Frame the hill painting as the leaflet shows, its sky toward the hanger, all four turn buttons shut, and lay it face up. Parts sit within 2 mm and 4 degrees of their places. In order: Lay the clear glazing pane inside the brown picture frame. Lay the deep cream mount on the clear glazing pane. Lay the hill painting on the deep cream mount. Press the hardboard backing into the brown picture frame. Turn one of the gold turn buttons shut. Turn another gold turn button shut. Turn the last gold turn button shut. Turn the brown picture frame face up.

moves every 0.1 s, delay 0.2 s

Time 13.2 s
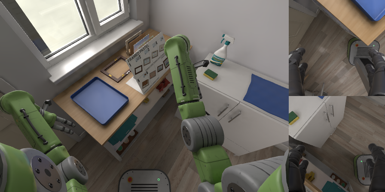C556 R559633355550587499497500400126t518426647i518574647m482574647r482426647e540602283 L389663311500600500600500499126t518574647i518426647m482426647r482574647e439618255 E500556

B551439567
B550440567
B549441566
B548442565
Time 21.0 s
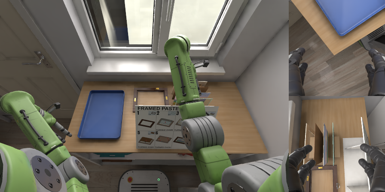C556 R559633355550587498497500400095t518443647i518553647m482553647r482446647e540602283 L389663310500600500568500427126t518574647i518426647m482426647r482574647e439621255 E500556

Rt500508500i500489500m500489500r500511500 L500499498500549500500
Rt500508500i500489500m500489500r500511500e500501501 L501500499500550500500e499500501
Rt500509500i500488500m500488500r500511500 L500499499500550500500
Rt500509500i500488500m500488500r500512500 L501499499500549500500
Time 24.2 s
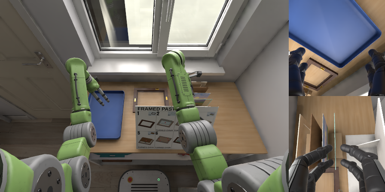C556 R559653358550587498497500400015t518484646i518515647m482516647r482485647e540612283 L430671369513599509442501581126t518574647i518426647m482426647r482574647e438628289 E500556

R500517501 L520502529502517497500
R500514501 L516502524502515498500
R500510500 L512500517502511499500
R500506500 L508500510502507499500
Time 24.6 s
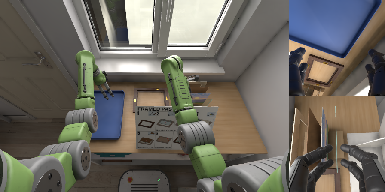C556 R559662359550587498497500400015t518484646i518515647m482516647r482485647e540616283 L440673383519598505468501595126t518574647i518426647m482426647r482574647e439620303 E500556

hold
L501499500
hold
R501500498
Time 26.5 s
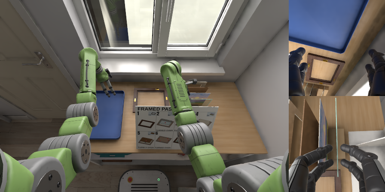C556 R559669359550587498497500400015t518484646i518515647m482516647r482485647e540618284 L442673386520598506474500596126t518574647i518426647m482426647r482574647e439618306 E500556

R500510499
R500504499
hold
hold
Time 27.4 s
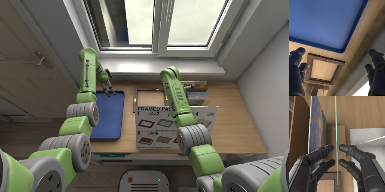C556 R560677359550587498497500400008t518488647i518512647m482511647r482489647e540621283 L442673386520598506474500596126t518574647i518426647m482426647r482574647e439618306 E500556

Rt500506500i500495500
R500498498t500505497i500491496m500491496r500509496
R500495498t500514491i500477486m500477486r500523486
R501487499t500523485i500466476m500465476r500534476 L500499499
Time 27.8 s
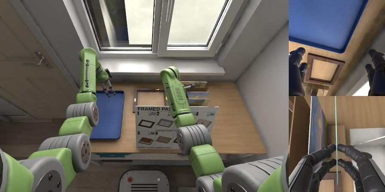C556 R560676359550587499497500400000t518493648i518508648m482508648r482493648e540621283 L442673386520598506474500596126t518574647i518426647m482426647r482574647e439618306 E500556

R501477499t500524485i500465475m500465475r500536474 L498499499
R498469499i500466476 L496499498
R493463499r500535475 L493499498
R485464499 L490499498
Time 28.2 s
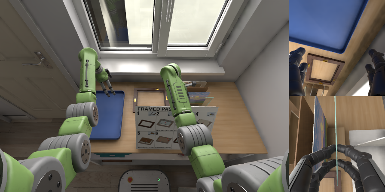C556 R559670359550587499497500400000t518494646i518506646m482506646r482494646e540620283 L441673386520598506474500596126t518574647i518426647m482426647r482574647e439618306 E500556

R475470499 L489499499
R463480500499500499500 L488499499
R452490501 L488499499
R446496500 L488499499
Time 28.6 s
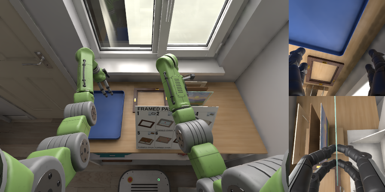C556 R552657359550587499497501400000t518494646i518506646m482506646r482494646e538614284 L437673386520598506474500596126t518574647i518426647m482426647r482574647e437618306 E500556

R443499500 L490499499
R443499500 L492498498
R444499499 L495498498
R447500500502500501500
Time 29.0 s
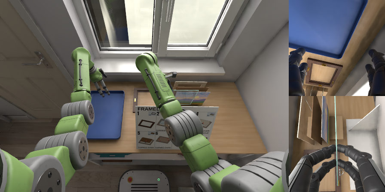C556 R526656360551586498497500400000t518494646i518506646m482506646r482494646e526605290 L432673386520598506474500596126t518574647i518426647m482426647r482574647e435617307 E500556

R452502503504500501500 L500499499
R460504506508500500500
R469507510512499500500
R478509513516499500500
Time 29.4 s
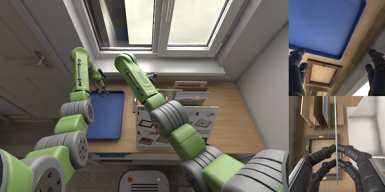C556 R508656361551586501497503400000t518494646i518506646m482506646r482494646e517601294 L432673386520598506474500596126t518574647i518426647m482426647r482574647e435617307 E500556

R485511516519499500500
R489513515520499499500
R491516513521498499500
R493520509521498499500
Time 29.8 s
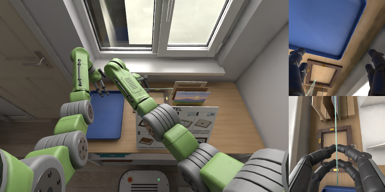C556 R498661369552582523498528404000t518494646i518506646m482506646r482494646e511607292 L432673386520598506474500596126t518574647i518426647m482426647r482574647e435617307 E500556

R496524503521498499500
R499527498521499499500
R502530494521499499500
R502530492520498499500
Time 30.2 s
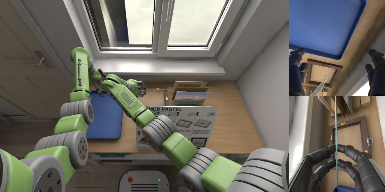C556 R495671372553571546500554416000t518494646i518506646m482505646r482494646e512617285 L432673386520598506474500596126t518574647i518426647m482426647r482574647e435617307 E500556

R503527492518498499500
R502521494515499499500
R502515496510499499500
R502509497506499500500
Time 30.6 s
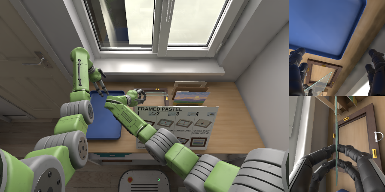C556 R495681370554557562502573432000t518494646i518506646m482505646r482494646e513626278 L432673387520598506474500596126t518574647i518426647m482426647r482574647e435617307 E500556

hold
hold
hold
hold
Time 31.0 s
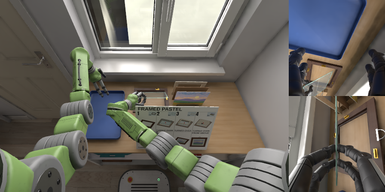C556 R495684370553554565502576435000t518494646i518506646m482505646r482494646e514627276 L432673387520598506474500596126t518574647i518426647m482426647r482574647e435617307 E500556

hold
R502498499 L501498498
hold
hold
hold
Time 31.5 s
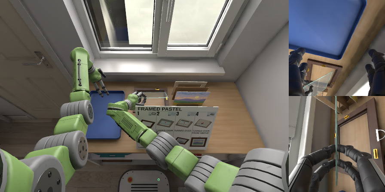C556 R495684370553554565502576435000t518494646i518506646m482505646r482494646e514627276 L432673386520598506474500596126t518574647i518426647m482426647r482574647e435617307 E500556

R500505508502500498500
R500510516503499497500
R500512514
R500512506
R501510501
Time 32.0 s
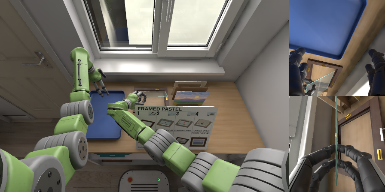C556 R495686374554551567505578437000t518494646i518506646m482505646r482494646e511625281 L432673386520598506474500596126t518574647i518426647m482426647r482574647e435617307 E500556

R501507499 L502498498
R499503499
R497501499
R498499500501500502500
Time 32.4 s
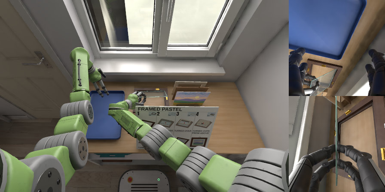C556 R495690375554551567505578437000t518494646i518506646m482505646r482494646e509625283 L432673386520598506474500596126t518574647i518426647m482426647r482574647e435617307 E500556

R501500500500500503500t500518490i500473483m500473483r500528483
R504501501500500504500t500506497i500490495m500490495r500510495
R505501501500500504500t500499500i500501500m500501500r500499500
R504499501t500499500i500501500
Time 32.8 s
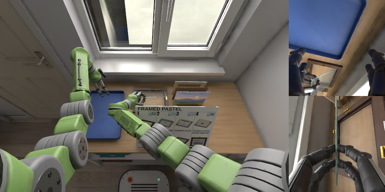C556 R494691376553551567503578438000t518494646i518506646m482506646r482494646e509625283 L432673386520598506474500596126t518574647i518426647m482426647r482574647e435617307 E500556

R503498501t500498500i500501500m500501500r500499500
R502497501t500498500i500501500m500501500r500499500
R501496500t500494500i500506500m500506500r500494500
R501492496500500501500t500493500i500508500m500509500r500493500
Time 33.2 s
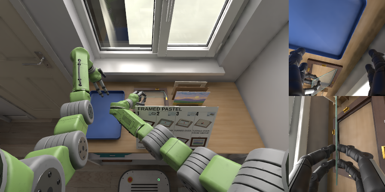C556 R495691376552553567500578438000t518492646i518508647m482508647r482492647e511625283 L432673386520598506474500596126t518574647i518426647m482426647r482574647e435617307 E500556

R501488491500501501500t500496500i500506500m500507500
R502487487t500498500m500503500
R501488487
R501494489
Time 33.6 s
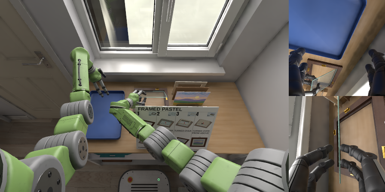C556 R495688374551554567499578437015t518485646i518516647m482516647r482485647e513627279 L432673386520598506474500596126t518574647i518426647m482426647r482574647e435617307 E500556

R501499492m500499500
R501505493499500500500
R501509492498500500500
R501513490497500500500
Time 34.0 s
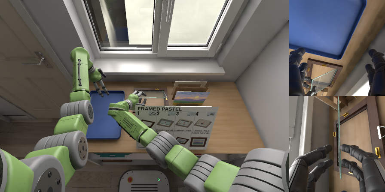C556 R495686371552554567499578437015t518485646i518516647m482516647r482484647e514628277 L432673387520598506474500596126t518574647i518426647m482426647r482574647e435617307 E500556

R501515489496500500500
R501516490495501500500
R501516491495501500500m500499499
R500515493495501500500
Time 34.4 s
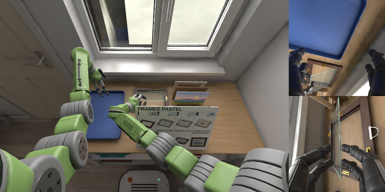C556 R495691367552557564499575434015t518485646i518516647m482516647r482484647e514628276 L432673386520598506474500596126t518574647i518426647m482426647r482574647e435617307 E500556

R501515494494500500500m500499499
R500512496495500500500
R501511496494501500500m500499500
R501508497493501500500
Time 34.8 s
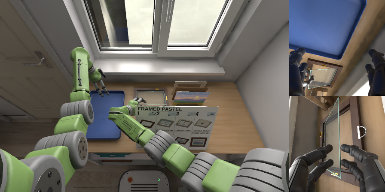C556 R495699364552562559499569428015t518485646i518516647m482516646r482484647e512627278 L432673386520598506474500596126t518574647i518426647m482426647r482574647e435617307 E500556

R501507498492501499500
R501505499492501499500
R501502499493501500500
R501500496
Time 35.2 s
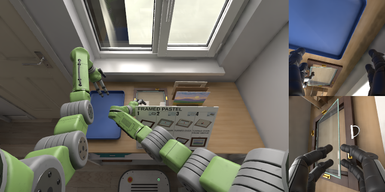C556 R495703364554566553499563422015t518485646i518516647m482516646r482484647e509625282 L432673386520598506474500596126t518574647i518426647m482426647r482574647e435617307 E500556

R501499494498500500500
R501497491
R501495488
R501491486500500501500
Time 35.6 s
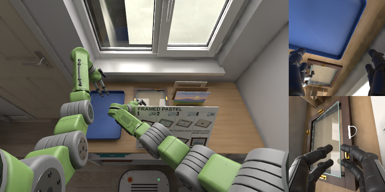C556 R495704362554569548498558418015t518485646i518516647m482515646r482484647e509624283 L432673386520598506474500596126t518574647i518426647m482426647r482574647e435617307 E500556

R501487487m500501500
R501491492
R501496497
hold
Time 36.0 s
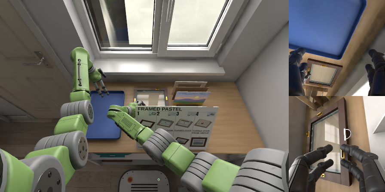C556 R495700357554570548498557418015t518485646i518516647m482515646r482484647e512626277 L432673386520598506474500596126t518574647i518426647m482426647r482574647e435617307 E500556

hold
hold
R501494502499499500500
R502486506497499500500
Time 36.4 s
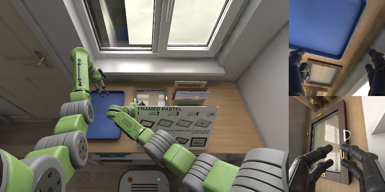C556 R495700357554570548498557418015t518485646i518516647m482516646r482484647e512626278 L432673386520598506474500596126t518574647i518426647m482426647r482574647e435617307 E500556

R502476512494499501500
R504468517492500501500
R510463522490500501500
R518462525488499501500e504483523
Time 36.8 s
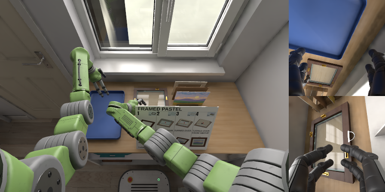C556 R495695360553572545499554416015t518485646i518516647m482516646r482484647e513624279 L432673386520598506474500596126t518574647i518426647m482426647r482574647e435617307 E500556

R528465525487499501500e509485523
R537470523488499501500
R544472523489499501500
R548475522489499500500
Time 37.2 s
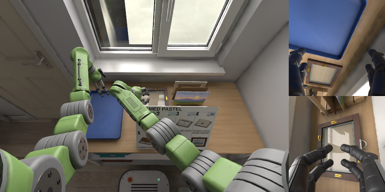C556 R502680370551579533499539408015t518484646i518516647m482516646r482484647e515617287 L432673386520598506474500596126t518574647i518426647m482426647r482574647e435617307 E500556

R548476522489500500500
R548476522489500501500
R549479521489499501500
R550483520491499500500
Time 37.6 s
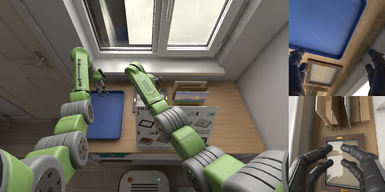C556 R520670379550584521500524403015t518484646i518516647m482516646r482484647e522611296 L432672386520598506474500596126t518574647i518426647m482426647r482574647e435617307 E500556

R551489518493500500500
R551493516495500500500
R548498512
R542500509499499500500
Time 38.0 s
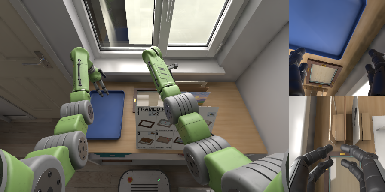C556 R543663388549587508500509400015t518484646i518516647m482516646r482484647e532602308 L432673386520598506474500596126t518574647i518426647m482426647r482574647e435617306 E500556

R531501506
R520500504500500500500
R509500501
hold
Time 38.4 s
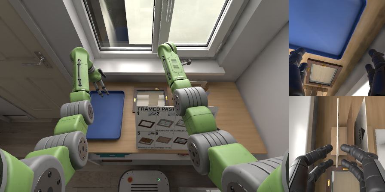C556 R558663392549587506501506400015t518484646i518516647m482516646r482484647e538602311 L432672386520598506474500596126t518574647i518426647m482426647r482574647e434617306 E500556

R500500498
hold
hold
hold
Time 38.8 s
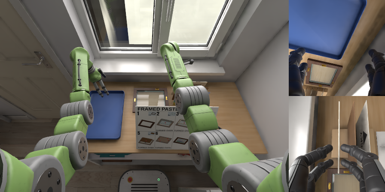C556 R560663393549587506501506400015t518484646i518516647m482516646r482484647e539602312 L432673386520598506474500596126t518574647i518426647m482426647r482574647e435617306 E500556

R500499498
R499499497
hold
hold
hold
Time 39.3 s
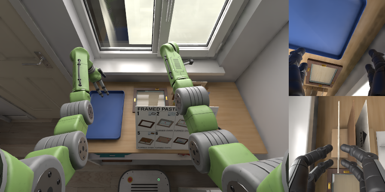C556 R560664392549587506501506400015t518484646i518516647m482516646r482484647e538602311 L432673386520598506474500596126t518574647i518426647m482426647r482574647e435617306 E500556

R501506499
R502514498
R502520498
R501522498
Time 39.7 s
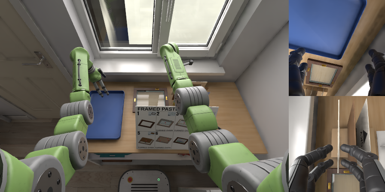C556 R560665392549587506501506400015t518484646i518516647m482516646r482484647e538602312 L432672386520598506474500596126t518574647i518426647m482426647r482574647e435617307 E500556

R501518498500500501500
R501512498
R500506498500500500500
hold
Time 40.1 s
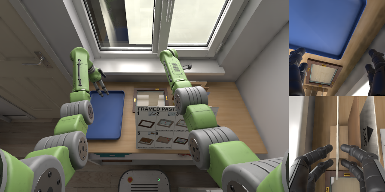C556 R560674392548587505501506400015t518484646i518516647m482516646r482484647e538604313 L432673386520598506474500596126t518574647i518426647m482426647r482574647e435617306 E500556

hold
Rt500502500i500497500m500498500r500503500
Rt500504500i500495500m500496500r500506500
Ri500495500
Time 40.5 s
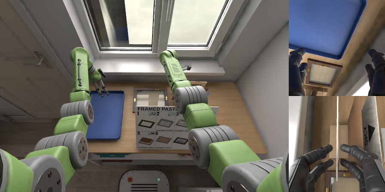C556 R560675392549587505501506400015t518485646i518515647m482515646r482484647e538603313 L432673386520598506474500596126t518574647i518426647m482426647r482574647e435617306 E500556

R501499498t500504501i500495500m500496501r500506500
Rt500504500i500495500m500496500r500506499
Rt500505500i500495500m500495500r500506500
Rt500505500i500499500m500494500r500501500
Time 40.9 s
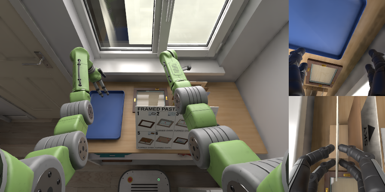C556 R560675392549587505501506400003t518490647i518509647m482510647r482492647e538604313 L432673386520598506474500596126t518574647i518426647m482426647r482574647e435617306 E500556

R501496498t500501500i500498499m500499500r500502499
R501492498t500509495i500483492m500485492r500517491
R500484498t500518489i500470482m500472483r500530482
R498477498501500500500t500525484i500463474m500465475r500537474
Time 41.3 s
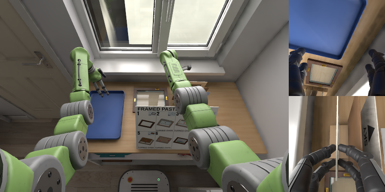C556 R560674392549587505501506400001t518492647i518509647m482508647r482492647e538604313 L432673386520598506474500596126t518574647i518426647m482426647r482574647e435617306 E500556

R492473497503500500500t500524485i500464475m500466476
R483475495505500500500i500465476
R471482493508500500500
R462490492511501499500r500535476
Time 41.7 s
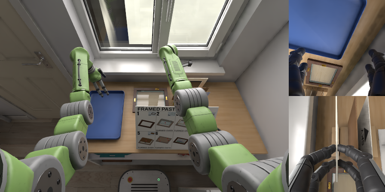C556 R556664392548587509501510401000t518494646i518507646m482507646r482494646e537604309 L432673386520598506474500596126t518574647i518426647m482426647r482574647e435617306 E500556

R454497492514501499500
R450501491515500499500
R448504490516500499500
R449506489516500499500
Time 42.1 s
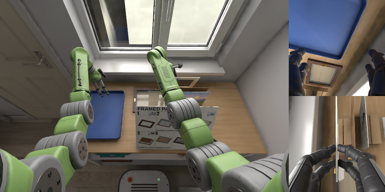C556 R541661390549584523500526403000t518494646i518507646m482507646r482494646e532608302 L432672386520598506474500596126t518574647i518426647m482426647r482574647e435617307 E500556

R450509488517500499500
R452511485517499499500
R453515482517499499500
R456517480517500499500
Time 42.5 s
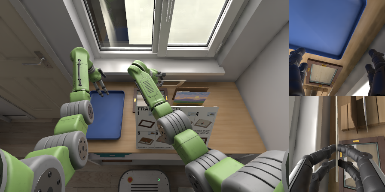C556 R519664387551575542501548412000t518494646i518507646m482507646r482494646e523615292 L432673386520598506474500596126t518574647i518426647m482426647r482574647e435617307 E500556

R461521476516500499500
R466523474515499500500
R475525473512499500500
R483523474509500500500
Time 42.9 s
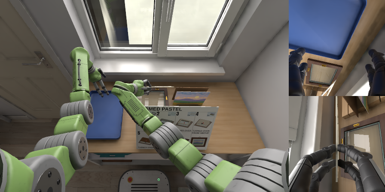C556 R500673378552561560503569427000t518494646i518507646m482507646r482494646e516623281 L432673386520598506474500596126t518574647i518426647m482426647r482574647e435617307 E500556

R491517479507500500500
R496512485
R499505492502500500500
R500501497
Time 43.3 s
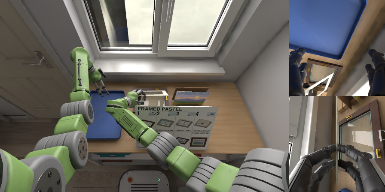C556 R494680370552555566503576435000t518494646i518507646m482507646r482494646e515627276 L432673386520598506474500596126t518574647i518426647m482426647r482574647e435617307 E500556

hold
hold
hold
hold
hold
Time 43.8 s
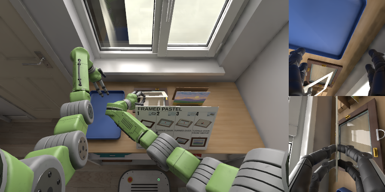C556 R494681369552554566503576435000t518494646i518507646m482507646r482494646e515627275 L432673386520598506474500596126t518574647i518426647m482426647r482574647e435617307 E500556

R501499500
hold
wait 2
R503505507500500498500
R504511514501500497500
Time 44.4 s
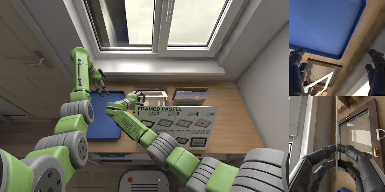C556 R494681369552554566503576435000t518494646i518507646m482507646r482494646e515627275 L432673386520598506474500596126t518574647i518426647m482426647r482574647e435617307 E500556

R503513513
R502511506
R501508501
R500506499
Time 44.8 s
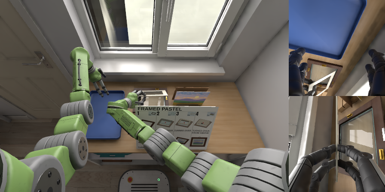C556 R495685374554552566505577436000t518494646i518507646m482507646r482494646e512626280 L432673386520598506474500596126t518574647i518426647m482426647r482574647e435617307 E500556

R498503499
R497501500
R498500500500500501500
R501500500500500503500t500518490i500472484m500473484r500528484
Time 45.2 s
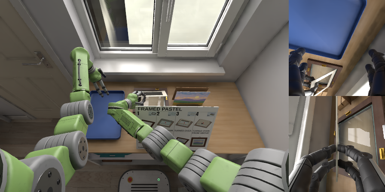C556 R494688374553552567505577436000t518494646i518507646m482507646r482494646e510625281 L432673386520598506474500596126t518574647i518426647m482426647r482574647e435617307 E500556

R504500501500500504500t500506497i500490496m500490496r500510496
R506501501500500503500t500499500i500501500m500501500r500499500
R504499501t500499500
R502498501t500499499i500501499m500501499r500499499
